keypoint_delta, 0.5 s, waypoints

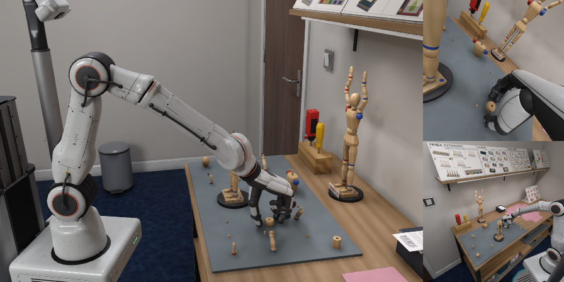R 160 665 1070, 0 100 0, 92 0 40, 46, tips 21 33 176, 33 100 178, 9 100 178, -14 57 94, -31 55 85. Camera 697, -1 35 94, 100 3 0

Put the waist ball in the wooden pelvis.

R500503500504500503496500499t500500500i500500500m500500500r499500500l500500500
